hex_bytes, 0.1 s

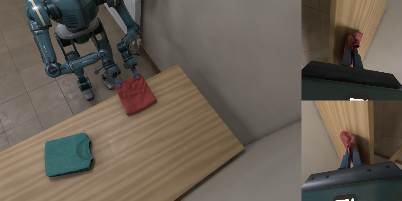R -108 1127 639, 46 57 -69, -31 82 48, 9. L 6 1129 709, 46 56 -69, 31 -83 -47, 8. Base. Camera 2010, 7 90 43, 100 -8 0

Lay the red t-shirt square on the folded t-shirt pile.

7FE7C17E47817FF800EB67FF8407E187F8007FFEC5800800800
